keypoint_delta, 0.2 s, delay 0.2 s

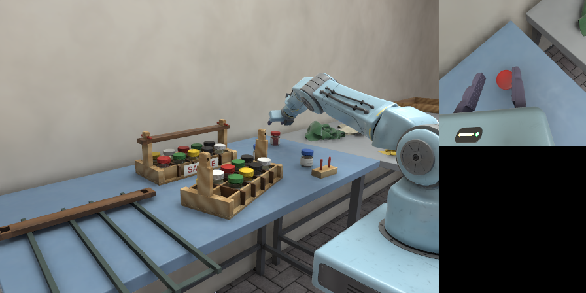R 282 273 1435, -16 57 80, 98 0 20, 50. Base. Camera 383, 0 26 97, 100 0 0

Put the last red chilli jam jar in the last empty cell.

R499536500
